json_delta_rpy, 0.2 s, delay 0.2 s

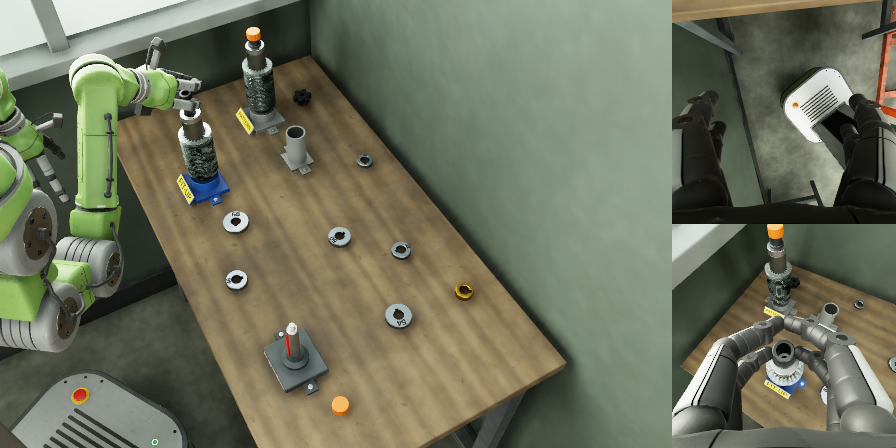R 590 -69 1058, 78 -1 -63, -1 -100 0, 0, tips 19 -6 146, 18 7 146, -18 17 147, -18 -19 146. L 362 141 899, 8 -21 -97, -64 -76 11, 126, tips 18 74 147, 18 -74 147, -18 -74 147, -18 74 147. Camera -156 -838 1934, 54 31 -79, 50 -87 0

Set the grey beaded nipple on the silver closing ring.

{"right": {"position": {"x": 0.2, "y": 0.0, "z": -3.5}}}
